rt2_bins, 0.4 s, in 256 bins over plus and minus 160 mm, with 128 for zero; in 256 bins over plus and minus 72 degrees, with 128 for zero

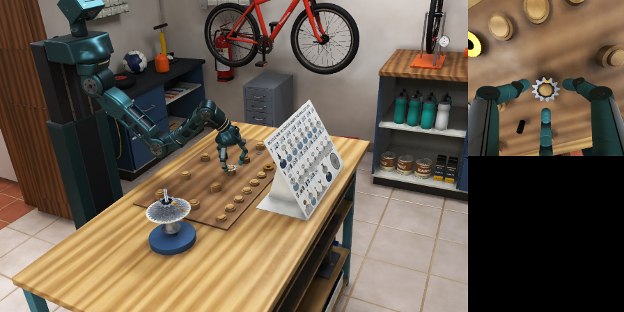R 557 180 57, 0 0 -100, -73 -68 0, 63, tips 0 -40 152, 35 20 153, -35 20 153. Base. Camera 1486 -1037 849, -53 72 -45, 82 57 -7

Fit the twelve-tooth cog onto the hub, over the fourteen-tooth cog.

0 128 128 118 128 128 127 146 128 128 128 128 128 128 128 128 128 128 128 128
